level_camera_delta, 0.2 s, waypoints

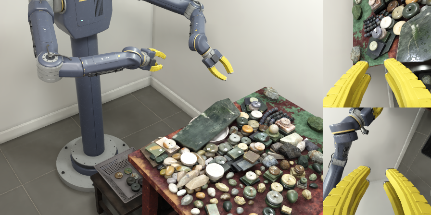R 36 914 1569, 56 44 70, -28 90 -34, 29. L 398 1030 1643, 71 66 -22, -67 55 -51, 29. Camera 1963, 3 61 79, 100 -5 0

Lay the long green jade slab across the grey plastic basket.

R551496490520525485499 L509511493503520480499
